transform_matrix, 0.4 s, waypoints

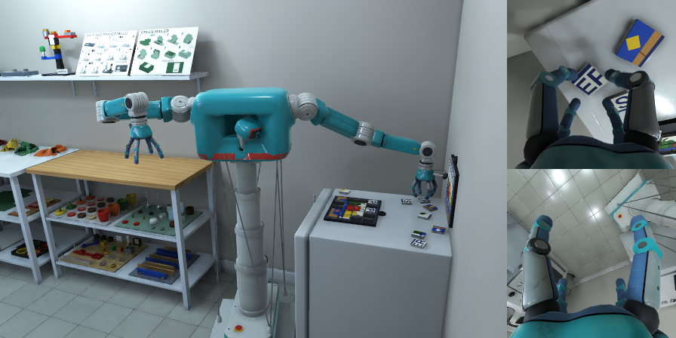R 335 -351 333, 0 0 -100, 0 100 0, 126, tips 0 -73 123, 72 0 123, 0 72 123, -72 0 123. L -35 819 37, 1 0 -100, 98 19 1, 55, tips 0 34 123, 35 0 123, 0 -35 123, -34 0 123. Base. Camera 1764 307 756, -94 -15 -31, -14 99 -4
right matrix: -1.000 0.000 -0.001 0.335 0.000 1.000 0.002 -0.351 0.001 0.002 -1.000 0.333; gripper: 0.126; thumb: 0.000 -0.073 0.123; index: 0.072 0.000 0.123; middle: 0.000 0.072 0.123; ring: -0.072 0.000 0.123
left matrix: -0.186 0.982 0.011 -0.035 0.982 0.186 0.004 0.819 0.002 0.012 -1.000 0.037; gripper: 0.055; thumb: 0.000 0.034 0.123; index: 0.035 0.000 0.123; middle: 0.000 -0.035 0.123; ring: -0.034 0.000 0.123
base: 0.000 0.000 0.000

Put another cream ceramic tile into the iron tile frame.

right matrix: -1.000 0.000 -0.001 0.334 0.000 1.000 0.001 -0.349 0.001 0.001 -1.000 0.334
left matrix: -0.201 0.980 0.010 -0.036 0.980 0.201 -0.003 0.823 -0.005 0.009 -1.000 0.011; middle: 0.000 -0.034 0.123
